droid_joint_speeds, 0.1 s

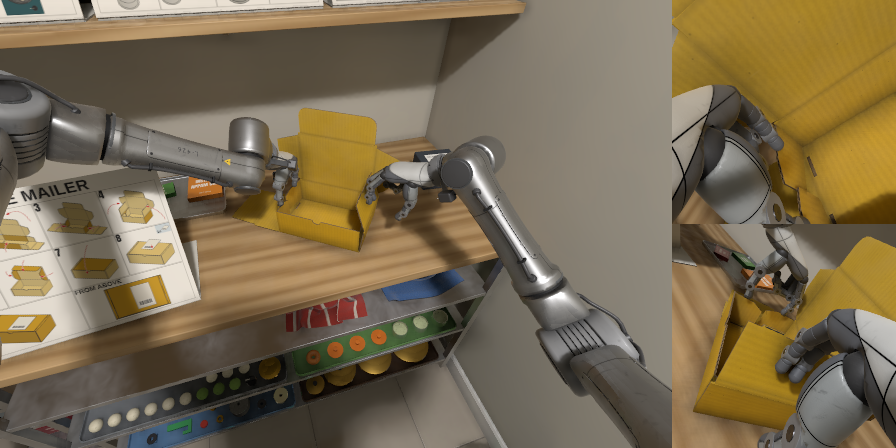R joints 41 24 -21 102 60 -76 -10, 680 -61 120, 6 24 -97, 51 83 24, 59, tips 12 13 134, 26 89 135, 6 88 135, -11 43 72. L joints 88 53 -108 95 52 -37 76, 760 190 84, 0 1 -100, -98 19 0, 47, tips 12 -7 133, 16 -93 134, 6 -47 81, -11 -43 72. Torso joints 744. Base. Head 5 44. Camera 134 6 587, 71 6 -70, 9 -100 0

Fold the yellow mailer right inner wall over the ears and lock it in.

[0.10, -0.25, 0.00, -0.42, 0.21, 0.18, -0.72, 0.43, 0.000, 0.000, 0.000, 0.000, 0.000, 0.000, 0.000, 0.000, 0.000, 0.000, 0.000, 0.000, -0.01, 0.00, 0.00, -0.01, -0.01, 0.01, 0.01, 0.48, 0.000, 0.000, 0.000, 0.000, 0.000, 0.000, 0.000, 0.000, 0.000, 0.000, 0.000, 0.000, 0.007, 0.000, 0.000, 0.00, 0.00, 0.00]
